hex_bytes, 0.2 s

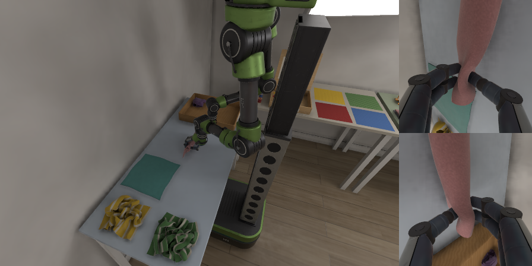R -2 867 1032, -59 77 23, -72 -63 28, 8, tips 0 -12 145, 12 13 146, -12 14 147. L -68 868 859, -59 77 23, 72 63 -28, 8, tips 0 10 143, 12 -14 147, -12 -16 147. Base. Camera 1760, 0 66 75, 100 0 0

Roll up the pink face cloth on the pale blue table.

80280E9159267FB7F9FFF8008008008008008008008008007FD7F19166DE8067DFFFF80080D808800800800800800800800800800
